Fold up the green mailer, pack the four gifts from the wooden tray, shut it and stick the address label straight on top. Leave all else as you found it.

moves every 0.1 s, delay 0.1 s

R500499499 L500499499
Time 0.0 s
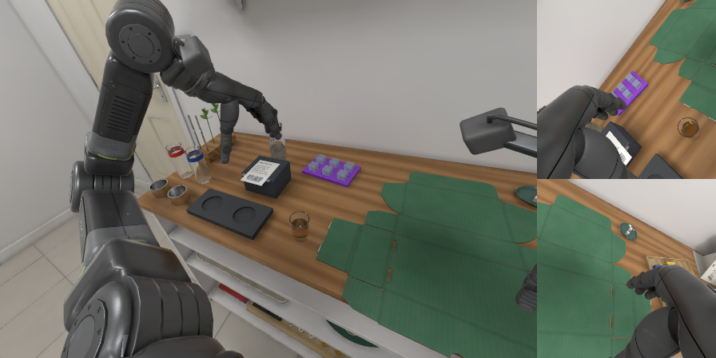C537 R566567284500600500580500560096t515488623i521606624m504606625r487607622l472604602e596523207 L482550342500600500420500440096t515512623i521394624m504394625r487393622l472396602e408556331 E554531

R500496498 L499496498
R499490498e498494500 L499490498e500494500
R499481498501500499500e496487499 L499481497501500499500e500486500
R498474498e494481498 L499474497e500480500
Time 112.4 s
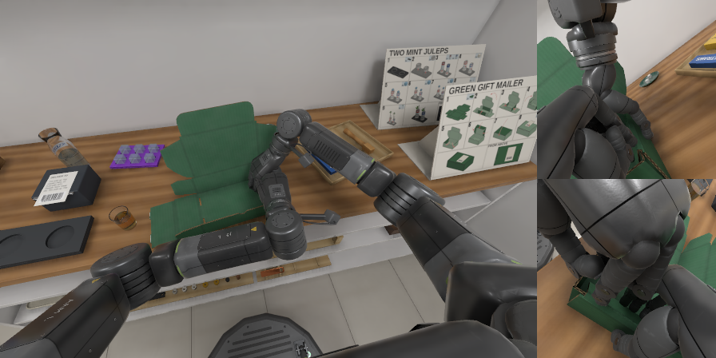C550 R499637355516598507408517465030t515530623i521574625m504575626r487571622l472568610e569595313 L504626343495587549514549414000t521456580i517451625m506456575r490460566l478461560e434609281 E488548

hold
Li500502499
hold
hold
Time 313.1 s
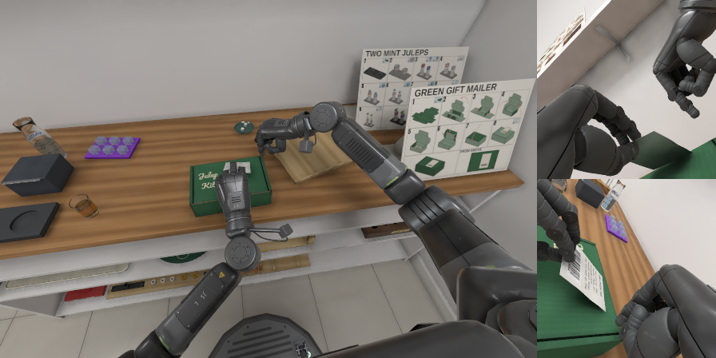C550 R495616371471595510410470532000t521544580i517548624m506543574r490540566l478539560e581597306 L477615348481541589508591460000t515460624i524449625m506446625r490459559l479459553e435632238 E488548

L500519495503501500500
L499516496502500501500
L500509497
hold
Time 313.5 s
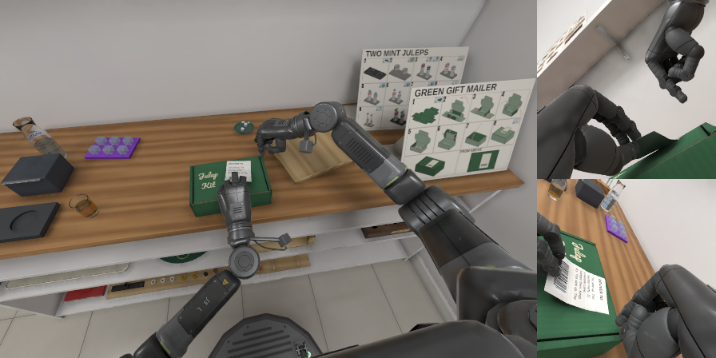C550 R495616371471595510410470532000t521544580i517548624m506543574r490540566l478539560e581597306 L477622347481538591507593463000t515460624i524449625m506446625r490459559l479459553e434633237 E488548

hold
hold
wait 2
L498498500
hold
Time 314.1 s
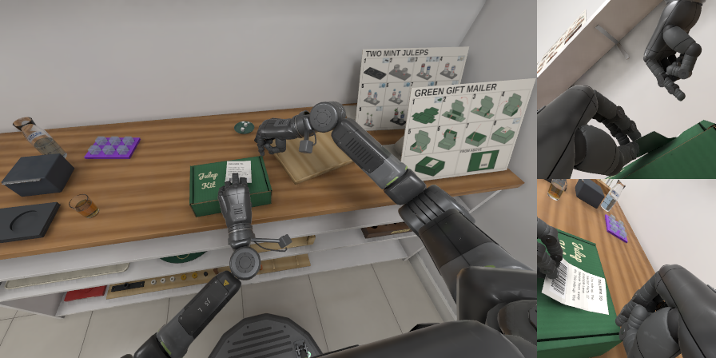C550 R495616371471595510410470532000t521544580i517548624m506543574r490540566l478539560e581597306 L478623347481538590507593463000t515460624i524449625m506446625r490459559l479459553e434633237 E488548

hold
hold
L499489500
L499479501
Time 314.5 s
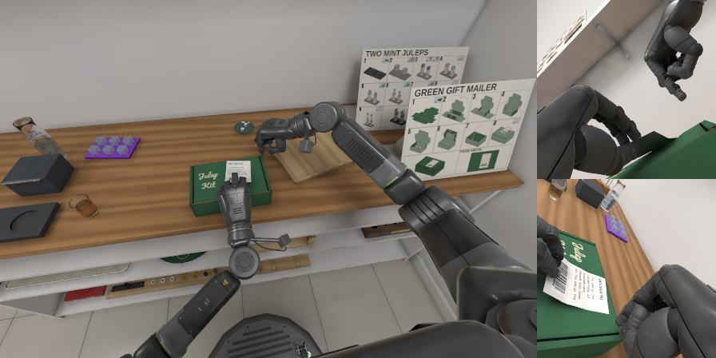C550 R495616371471595510410470532000t521544580i517548624m506543574r490540566l478539560e581597306 L477622347481538590507593463000t515460624i524449625m506446625r490459559l479459553e434633237 E488548

L499472501499500499500
L499472501e502499505
L499472501499500499500
L499473501
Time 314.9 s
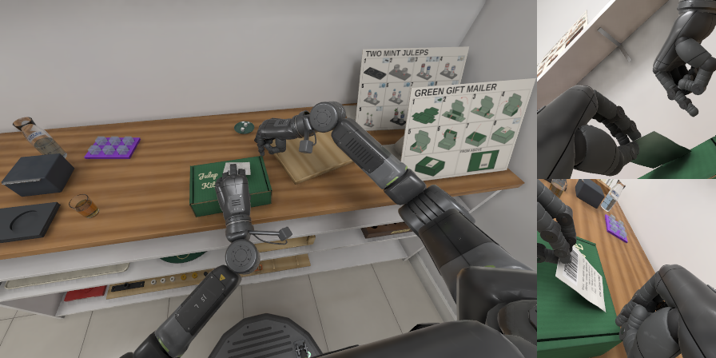C550 R495616371471595510410470532000t521544580i517548624m506543574r490540566l478539560e581597306 L477614348481539590508592462000t515460624i524449625m506446625r490459559l479459553e435633238 E488548

L499473501499500500500
L498474501499500500500
L499482501
hold
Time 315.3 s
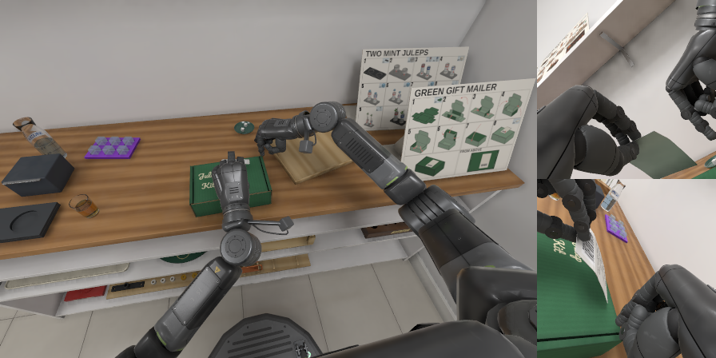C550 R495616371471595510410470532000t521544580i517548624m506543574r490540566l478539560e581597306 L477604349481540589508591460000t515460624i524449625m506446625r490459559l479459553e437632240 E488548

L499498499
hold
hold
hold
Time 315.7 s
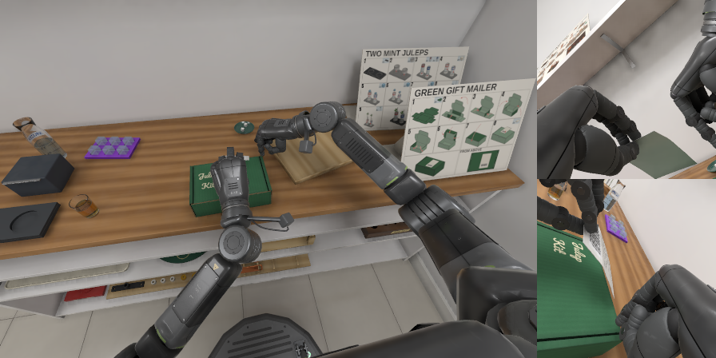C550 R495616371471595510410470532000t521544580i517548624m506543574r490540566l478539560e581597306 L477602349481541589508591460000t515460624i524449625m506446625r490459559l479459553e437632241 E488548

hold
hold
hold
L501500499500495500500
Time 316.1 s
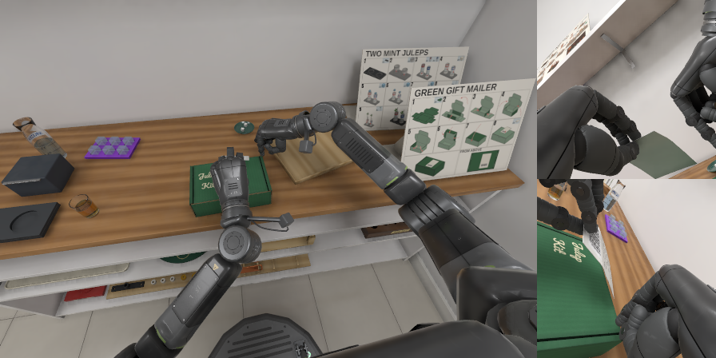C550 R495616371471595510410470532000t521544580i517548624m506543574r490540566l478539560e581597306 L477602349481540589508591460000t515460624i524449625m506446625r490459559l479459553e437632241 E488548

L503499500500491500500
L505499500500488500500e519497511
L504499501500489500500e511495516
L502499500500493500500e505496513
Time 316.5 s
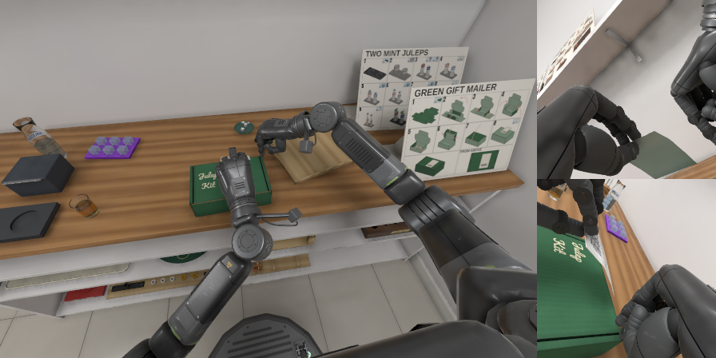C550 R494616371471595510410470532000t521544580i517548624m506543574r490540566l478539560e581597306 L478602349471541587513591462000t515460624i524449625m506446625r490459559l479459553e442632243 E488548

hold
L499498499500499500500
L499498499
hold
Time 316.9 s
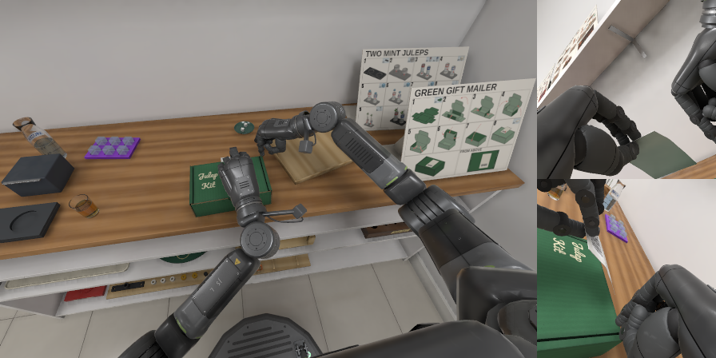C550 R494616371472595510410470532000t521544580i517548624m506543574r490540566l478539560e581597306 L478602349467541585514591462000t515460624i524449625m506446625r490459559l479459553e443631246 E488548

L499504499
L499512499
L499519498
L499522498
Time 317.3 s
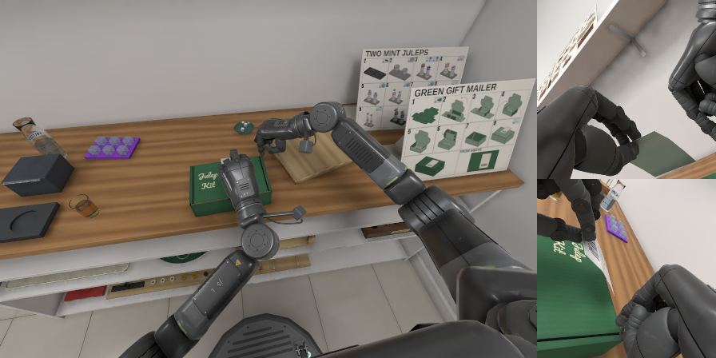C550 R494616371471595510410470532000t521544580i517548624m506543574r490540566l478539560e581597306 L478605349467541585514591462000t515460624i524449625m506446625r490459559l479459553e443631245 E488548

L499522498
L500522498
L500522497
L500521496501500500500
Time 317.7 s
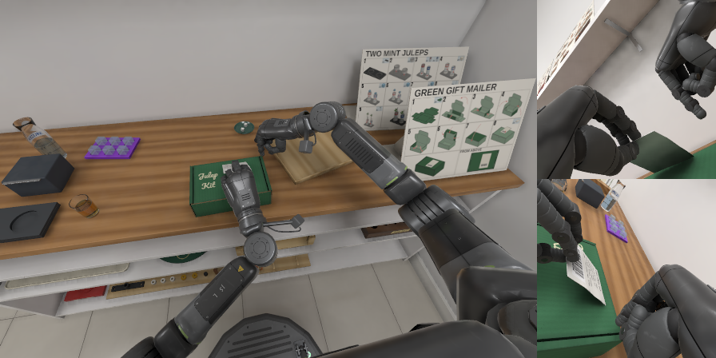C550 R494616371471595510410470532000t521544580i517548624m506543574r490540566l478539560e581597306 L478614349467541585514591462000t515460624i524449625m506446625r490459559l479459553e442631243 E488548

L500519495502500501500
L500517495503500501500
L500512497
L499506498
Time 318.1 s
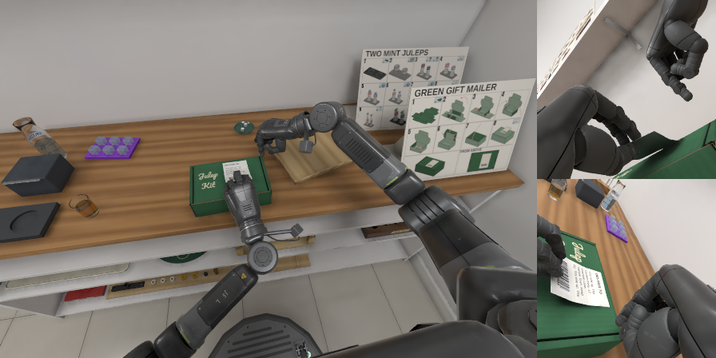C550 R494616371471595510410470532000t521544580i517548624m506543574r490540566l478539560e581597306 L478621347466538586513593465000t515460624i524449625m506446625r490459559l479459553e441632242 E488548

hold
hold
hold
R478504492500498498500
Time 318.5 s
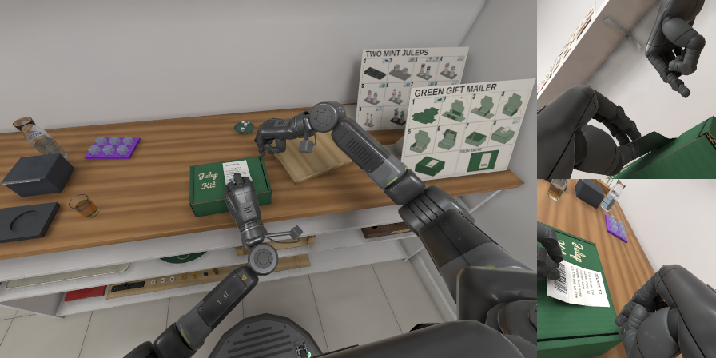C550 R494616371471595510410470532000t521544580i517548624m506543574r490540566l478539560e581597306 L478622347466538586513593465000t515460624i524449625m506446625r490459559l479459553e441632241 E488548

R458509486499496497500
R449513483499495496500
R457514487499497496500
R471515490500498497500
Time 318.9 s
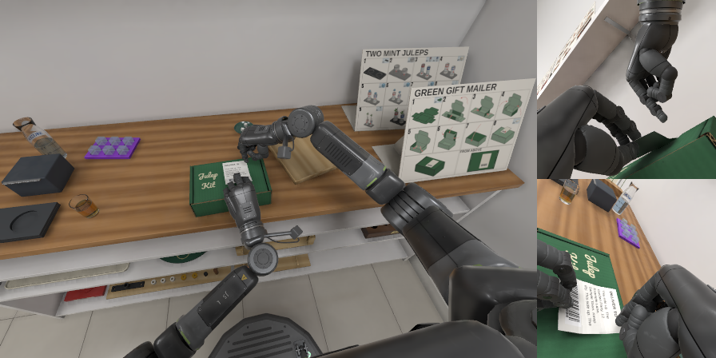C550 R481620366475596508408474528000t521544580i517548624m506543574r490540566l478539560e573598308 L478622347466538586514593465000t515460624i524449625m506446625r490459559l479459553e441632241 E488548

R483516494500499498500
R493518496
R497517498
R499511499i499503501
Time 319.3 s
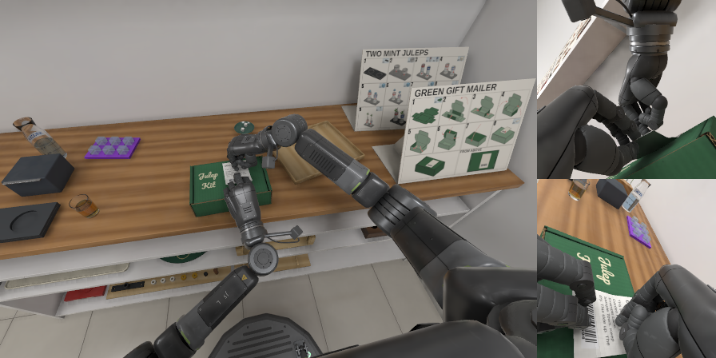C550 R474626364477597507407476527000t521544580i517548624m506543574r490540566l478539560e567600309 L478623347466538586513593465000t515460624i524448625m506446624r490459559l479459553e441632241 E488548

L500499499
Ri499504502
hold
Ri500502501
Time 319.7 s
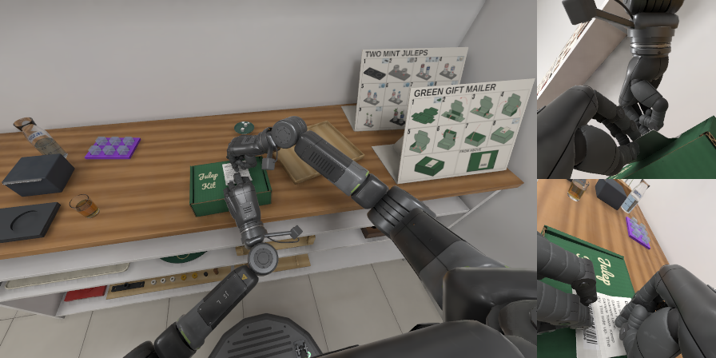C550 R474627365476597508407475527000t521544580i517546624m506543574r490540566l478539560e566601309 L478623348466538586513593465000t515460624i524448625m506446624r490459559l479459553e441632242 E488548

Lt500498500i499502500
Lt501500500i500500501m500501500
Ri499503501 Lt500501500i500499500m500499500
Ri499504501 Lt500501500i501497500m500497500
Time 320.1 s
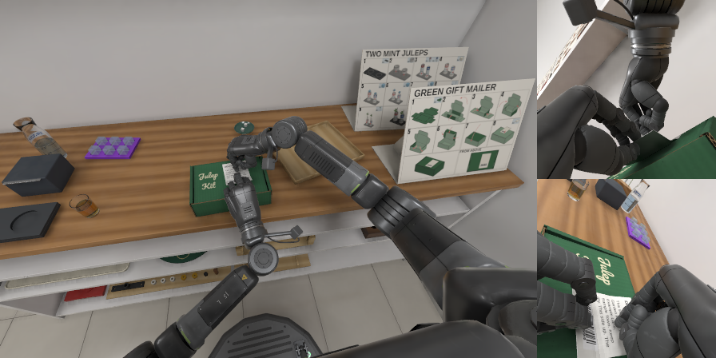C550 R474627365476597508407475527000t521544580i518546624m506543574r490540566l478539560e566601309 L478623347466538586513593465000t515461624i524448626m506447624r490459559l479459553e441632242 E488548

Lt500502499i500497499m500496500
Lt500502499i500496499m500496500
R500508499 Lt500506500i500492500m500495501r500500502l500500502
Lt500506500m500495501r500501504l500502503
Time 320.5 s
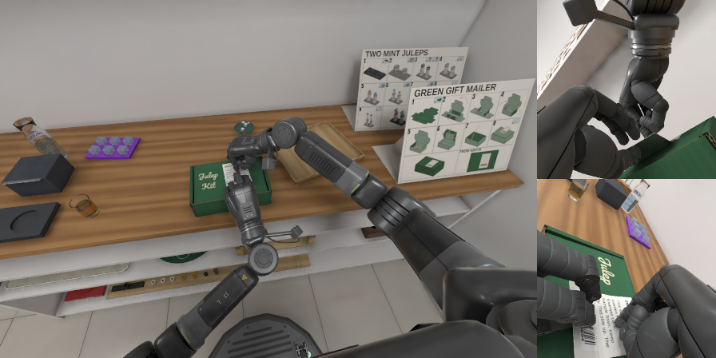C550 R474627365476597508407475527000t521544580i518546624m506543574r490540566l478539560e566601308 L478623347466538586513593465007t515466624i524445625m506442624r490459559l479459554e441632242 E488548

Ri499505502 Lt500505500r500501504l500502503
Lr500500504l501501503
Ri499506502 Lr500500502
Ri499506502 Li499500500r500500502l500500502
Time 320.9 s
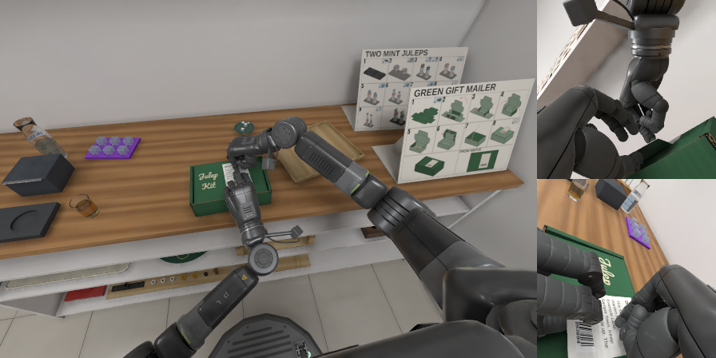C550 R474627365476597508407475527000t521544580i517546624m506543574r490540566l478539560e566601309 L478622347466537586513593465019t515472624i524438625m506438625r490460565l479461558e441632242 E488548

Lt501499500
Ri499506502 Ll500500501
Lt501498500
Ri499507502
